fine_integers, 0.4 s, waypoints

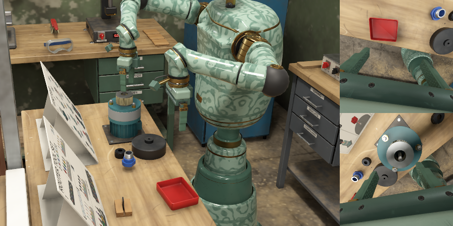R 450 -4 230, 1 0 -100, -52 -85 -1, 81. L 372 382 263, 0 0 -100, 0 -100 0, 110. Base. Camera 822 1706 979, -27 -85 -45, -96 29 4
44959,-412,23040,-30194,8479,-90,8125,37193,38196,26321,-31388,11,64,11000,0,0,0

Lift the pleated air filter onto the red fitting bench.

45812,-2505,20805,-30304,8083,-83,8125,37176,38197,26358,-31410,-15,6,11000,-15,-2,1
